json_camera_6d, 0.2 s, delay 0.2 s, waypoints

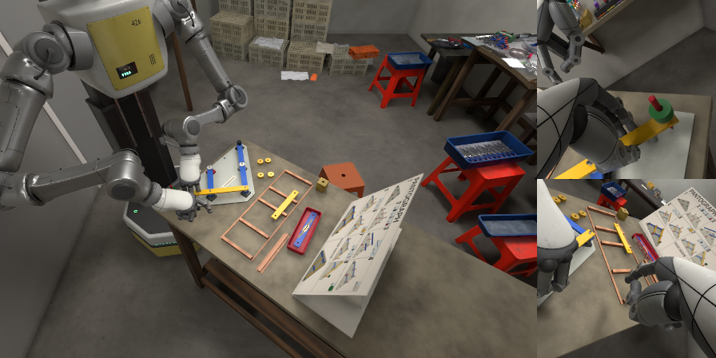R -249 118 840, -3 66 75, 99 -10 12, 0, tips 27 86 101, 31 118 131, 6 44 70, -11 41 63. L -278 50 977, -6 67 74, -17 -74 65, 16, tips 16 -32 134, 26 -64 135, 7 -65 135, -11 -47 61. Base. Camera 822, 3 -66 -75
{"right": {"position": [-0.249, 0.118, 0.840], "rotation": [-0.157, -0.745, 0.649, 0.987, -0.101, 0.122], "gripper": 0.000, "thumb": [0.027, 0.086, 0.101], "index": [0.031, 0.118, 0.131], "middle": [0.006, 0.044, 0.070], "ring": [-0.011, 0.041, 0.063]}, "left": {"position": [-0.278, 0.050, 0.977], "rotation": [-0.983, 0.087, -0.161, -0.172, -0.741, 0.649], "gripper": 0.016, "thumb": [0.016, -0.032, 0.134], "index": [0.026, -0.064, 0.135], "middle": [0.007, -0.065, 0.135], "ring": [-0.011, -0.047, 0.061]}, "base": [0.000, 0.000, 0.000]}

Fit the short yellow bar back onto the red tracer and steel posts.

{"right": {"position": [-0.248, 0.117, 0.841], "rotation": [-0.157, -0.744, 0.650, 0.987, -0.100, 0.123], "gripper": 0.000, "thumb": [0.027, 0.086, 0.102], "index": [0.031, 0.118, 0.131], "middle": [0.006, 0.044, 0.069], "ring": [-0.011, 0.040, 0.064]}, "left": {"position": [-0.278, 0.050, 0.977], "rotation": [-0.983, 0.087, -0.161, -0.172, -0.741, 0.649], "gripper": 0.014, "thumb": [0.016, -0.032, 0.134], "index": [0.026, -0.065, 0.135], "middle": [0.007, -0.065, 0.135], "ring": [-0.011, -0.047, 0.061]}, "base": [0.000, 0.000, 0.000]}
